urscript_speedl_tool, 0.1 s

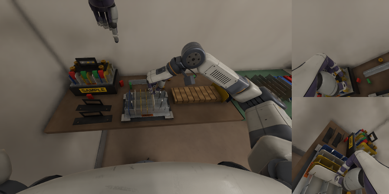R 33 354 311, -10 99 2, -99 -10 6, 0, tips 15 39 124, 17 51 126, 6 45 63, -10 42 56, -22 42 51. L -114 148 412, 1 100 0, 23 0 -97, 4, tips 15 -33 125, 15 -61 125, 6 -44 74, -10 -40 66, -21 -39 60. Base. Head -4 52. Camera 477, 0 78 62, 100 0 0

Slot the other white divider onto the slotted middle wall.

speedl(in_tool([0.002, -0.008, 0.024, 0.00, 0.00, 0.00]), a=5) # right
rq_move(255) # right
set_thumb([0.000, 0.000, 0.000]) # right
set_index([0.000, 0.000, 0.000]) # right
set_middle([0.000, 0.000, 0.000]) # right
set_ring([0.000, 0.000, 0.000]) # right
set_little([0.000, 0.000, 0.000]) # right
speedl(in_tool([0.000, 0.000, 0.000, 0.00, 0.00, 0.00]), a=5) # left
rq_move(244) # left
set_thumb([0.000, 0.000, 0.000]) # left
set_index([0.000, 0.000, 0.000]) # left
set_middle([0.000, 0.000, 0.000]) # left
set_ring([0.000, 0.000, 0.000]) # left
set_little([0.000, 0.000, 0.000]) # left
set_base([0.000, 0.000, 0.00])
set_head([0.00, 0.00])
